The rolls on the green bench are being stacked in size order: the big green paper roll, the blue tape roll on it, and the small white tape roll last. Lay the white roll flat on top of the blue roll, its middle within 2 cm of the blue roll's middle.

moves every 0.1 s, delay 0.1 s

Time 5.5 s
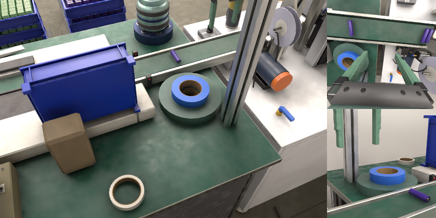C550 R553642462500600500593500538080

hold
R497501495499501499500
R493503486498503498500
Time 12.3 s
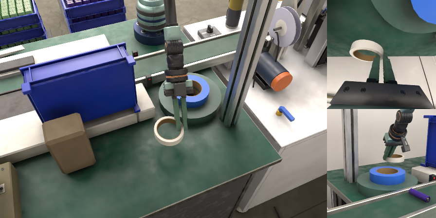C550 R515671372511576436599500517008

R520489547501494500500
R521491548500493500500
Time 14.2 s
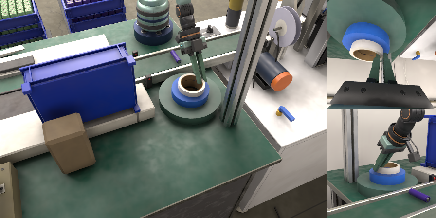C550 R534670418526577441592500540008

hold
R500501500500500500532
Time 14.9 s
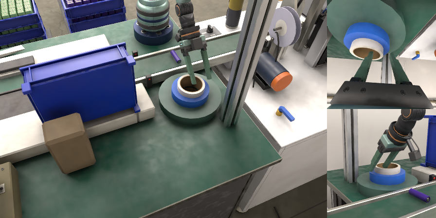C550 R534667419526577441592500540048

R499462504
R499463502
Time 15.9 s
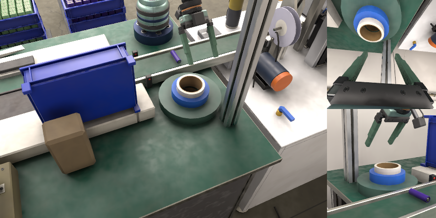C550 R533647420526577441591500540080

hold
hold
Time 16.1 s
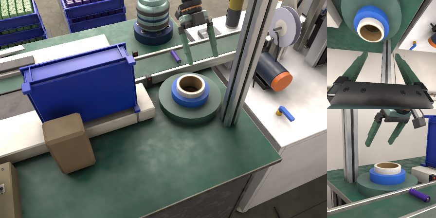C550 R533647420526577441592500540080

hold
hold
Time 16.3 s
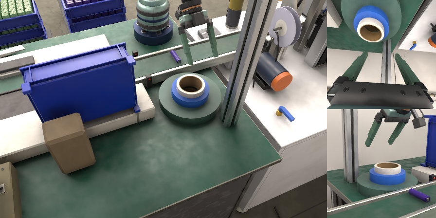C550 R533647420526577441592500540080

done
